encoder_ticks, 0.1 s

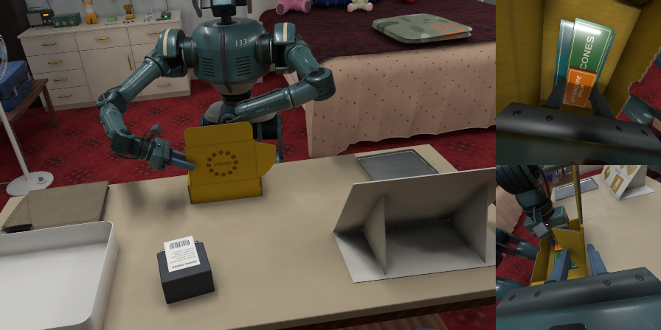R joints 66 33 -68 69 129 -74 -81, 517 -63 953, -22 85 -47, 97 24 0, 34. L joints 85 23 -104 101 81 -76 4, 411 48 845, 1 0 -100, -97 -23 -1, 44. Torso joints 387. Base. Camera 1601 301 1593, -85 -15 -51, -12 99 -8
2793,2427,1278,2838,3511,1201,1129,34,3010,2306,869,3202,2973,1188,2090,44,387,0,0,2048

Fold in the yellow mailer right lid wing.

2792,2419,1277,2841,3506,1214,1137,22,3007,2306,867,3201,2971,1190,2088,42,387,0,0,2048
